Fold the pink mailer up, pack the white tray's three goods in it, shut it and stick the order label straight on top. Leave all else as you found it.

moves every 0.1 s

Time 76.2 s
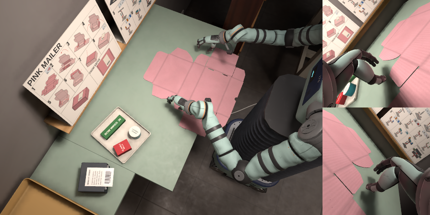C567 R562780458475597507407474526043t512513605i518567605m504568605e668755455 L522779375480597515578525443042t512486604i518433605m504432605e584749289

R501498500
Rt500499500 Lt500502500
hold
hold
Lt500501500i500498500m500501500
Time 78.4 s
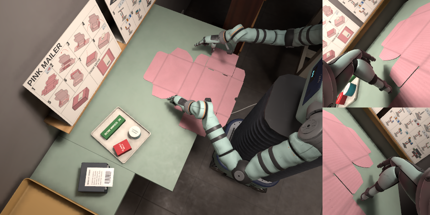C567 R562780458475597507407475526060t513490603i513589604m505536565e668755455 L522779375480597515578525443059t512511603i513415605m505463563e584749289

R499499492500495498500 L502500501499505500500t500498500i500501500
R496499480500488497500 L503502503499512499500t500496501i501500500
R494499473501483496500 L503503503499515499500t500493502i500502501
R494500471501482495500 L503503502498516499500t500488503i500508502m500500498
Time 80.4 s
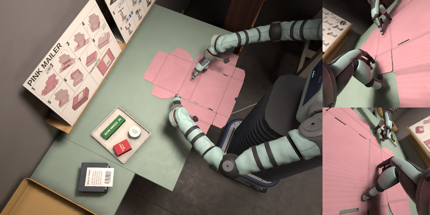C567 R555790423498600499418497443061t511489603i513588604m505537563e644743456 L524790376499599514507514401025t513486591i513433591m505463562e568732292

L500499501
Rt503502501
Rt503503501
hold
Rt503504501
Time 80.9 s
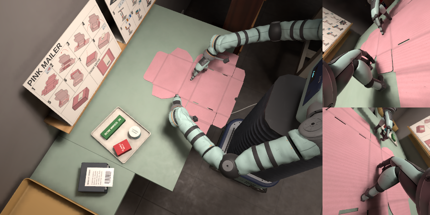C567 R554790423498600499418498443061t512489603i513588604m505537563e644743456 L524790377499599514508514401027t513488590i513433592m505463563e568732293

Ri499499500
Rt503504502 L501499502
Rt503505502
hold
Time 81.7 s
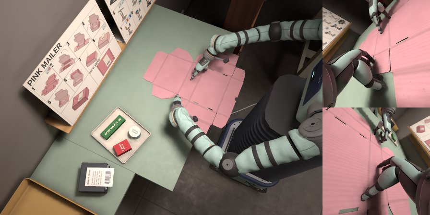C567 R555790423498600499418498443061t512490603i513588604m505537563e644743456 L525793378499599514508514401027t513488590i513433592m505463563e568734294

L503502506
L503501507
L503500507
Rt504506502 L503496505
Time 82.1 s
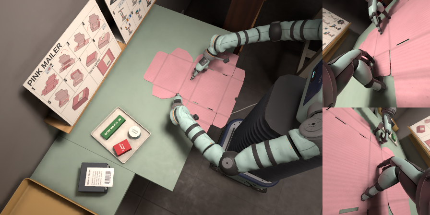C567 R555790423498600500418498443061t512490603i512588604m505537563e644743456 L525792379499599513507513401028t512489591i513433592m505463563e568734295

Ri501498500 L503491504
Rt505507502 L503484506t503499500
L505478508
Ri500497501 L507475513
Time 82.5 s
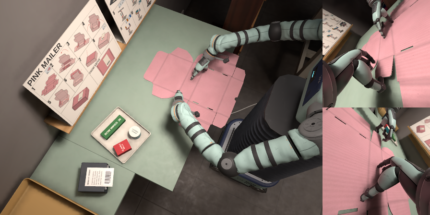C567 R555790423498600500418498443061t513488603i513587604m505537563e644743456 L526786381499599513507513401029t511490591i513433592m505463563e567731294

Rt504509503i500496502 L508477516t504497499
Rt504510503i500494502 L507486512
Ri501493502 L504495506
Rt505511503i501492501 Lt504497499
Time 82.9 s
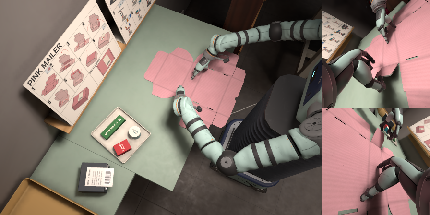C567 R555790423498600499418498443061t512488603i513585605m505537563e644743456 L528780384499599513507513401027t512488590i513433592m505463563e565728294

Ri501492501
Ri501492502 L503500505
Rt504512503i501491502 L507495513501498500500t504499500
Rt505513503i501490502 L511490522501496500500
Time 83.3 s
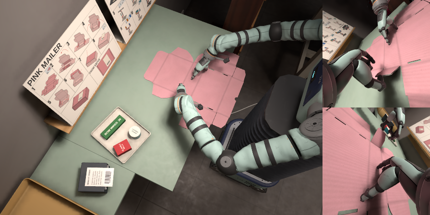C567 R555790423497600499418497443060t512488603i513584605m505537563e644743456 L529778387498599513509514401026t513487590i513433592m505463563e565728295

Rt505513504i501490502 L512492527501493500500e495496512
Rt505514504i501489502 L512498528500491500500
Ri501490502 L511506527500490500500t502501501
L511512526501489500500t501503501
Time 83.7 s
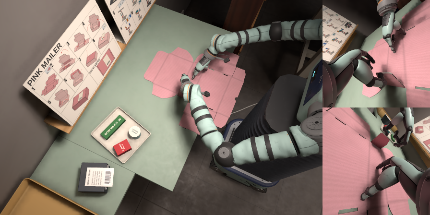C567 R555790424497600498418497443057t513490603i513582606m505537563e644743456 L534777399497599513522513403024t516485590i513433592m505463563e563726302

Rt505513503 L509517522501488500500t499505501
L508517520501488500500t498503501
L507519517501489500500
L506520513500491501500t498501500
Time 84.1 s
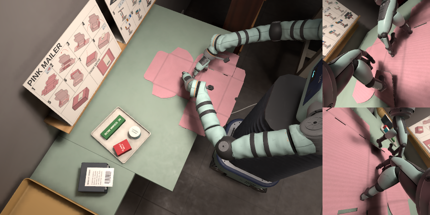C567 R555790424497600498418497443057t513490603i514581606m505537563e644744456 L537785407496599513538514409028t514489591i513433592m505463563e567734309

Rt504514503 L504513508500495501500
L501503501t499500500
L496487491
L491472482
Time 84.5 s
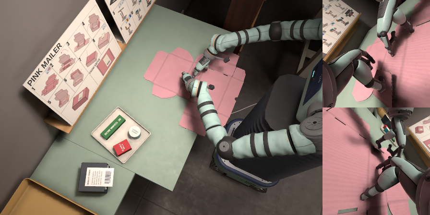C567 R555790424497600498418497443057t513490603i514581606m505537563e644743456 L536784405494599513541514410028t513489591i513433592m505463563e568736310

Rt503514503 L493462482500502500500
R502505500t503518504i499488502 L497461487500503500500t500499500
R502492500499501501500t503519504 L499475494
R502478502498501502500t502514503i500493501 L499491498500501499500
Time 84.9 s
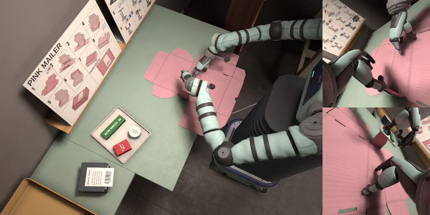C567 R555787424497600498418496443039t515503607i513571608m505537563e645743457 L534771401494599513538514409028t513488591i513433592m505463563e564729303

R503473510t499503501i500502500m500500499
R506478518499500502500t498506500i501496500m500500497 L503498500500501500500t500502500i500497500
R508487527498500503500t498492498i500508498m500499500 L511496500499503500500t500503500
R510495534t499495495i500504492m500500501 L518496501498505500500t500502500
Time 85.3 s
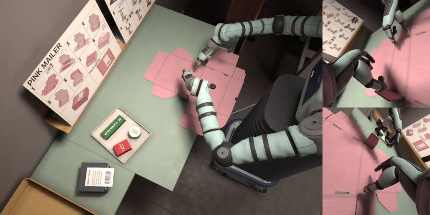C567 R557780433493600495418492444039t514503606i513574607m505536561e649741463 L537771401495599512535513407031t513490591i513431592m505463563e563728302

R510498538499500502500t499494495i499507494 L519497502498506500500t501505504i500495504
R509499538499500502500t499500493i499500493 L517499501498507499500t500502502i500498502
R508501535499500501500t499502494i500498494 L513503501498507499500t500506507i500496507
R507503530499500501500t500504493i500496494 L510507500498506499500t499503503i499498502
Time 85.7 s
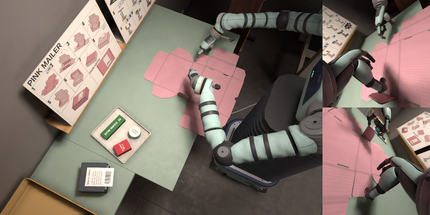C567 R561780449491599494418489444040t513503599i513574598m505537562e655739469 L543772401497599510526510404038t513495596i513426597m505463563e563727302

R506508521499500502500t500505493i500496494 L507512500498506499500t500506506i500493507
R504514513t500505494i500496495 L504517500497507500500i500497503
R503519506499500501500t500505495i500496496 L503519500498507500500t500506506i500493507
R501519501t500505497i500496498 L502519500498506499500t501504504i500499503
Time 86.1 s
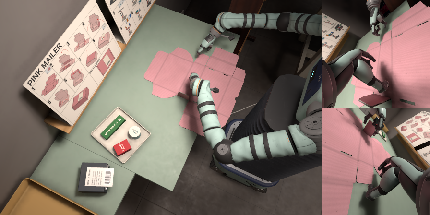C567 R562787455489599492418486444031t513509591i513569592m505537562e657741468 L545780401499600506516506401048t513501602i512418604m505463563e564729304

R501512499t500504500i500497500m500500499 L501519499498506499500t501506504i500495503
Rt500510499i501491498m500500497 L501518499498506500500t500501502i500500501
Rt500501500i500499500m500499500 L501515499499505500500t499505500i500494500
Rm500500501 L501511499t499504499
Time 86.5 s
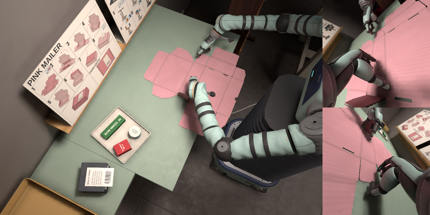C567 R562790455489599492418486444023t513515591i513564591m505536561e657742467 L545788401500600504508504400054t513506604i512417606m505463563e565731307

L501508500499501500500
L501507500
Ri500501500 L501506499
L501507498
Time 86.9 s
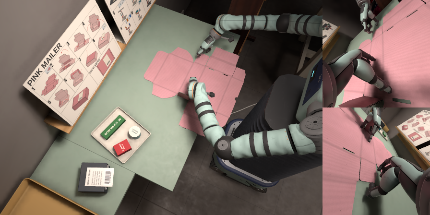C567 R562790455489599492418486444027t513512591i513566591m505537562e657742467 L545790402500600503508503400059t512511603i512414605m505463563e566732309

R500499499 L500507498
Lt501498501i500497499
L500507497i501497499
Lt501497501i501497499
Li501497499
L500507497502500500500t501497501
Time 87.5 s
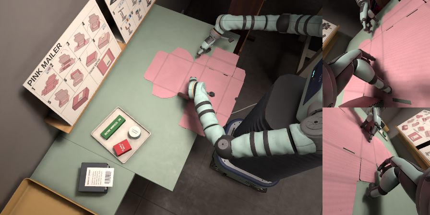C567 R562790455489599492418486444027t513512591i513567591m505537562e656742466 L545790402500600502508502400060t513511603i513413605m505463563e566732310

R499499499 Lt501496501
R498499499 Li500496499
L501507497
Lt501495502
hold
